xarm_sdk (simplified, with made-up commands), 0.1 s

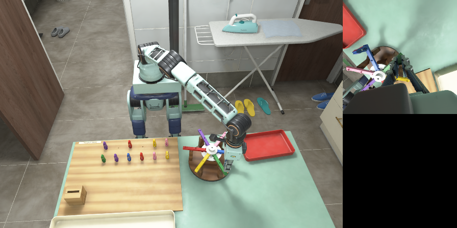R 603 327 163, 0 0 -100, 98 -18 0, 11. Base. Camera 1163 82 1131, -67 1 -74, 4 100 -2
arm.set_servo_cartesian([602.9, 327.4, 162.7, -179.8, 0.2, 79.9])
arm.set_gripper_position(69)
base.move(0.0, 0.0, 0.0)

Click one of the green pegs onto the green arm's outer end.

arm.set_servo_cartesian([602.0, 327.6, 149.2, -179.3, 0.2, 79.9])
arm.set_gripper_position(3)
base.move(0.0, 0.1, 0.0)
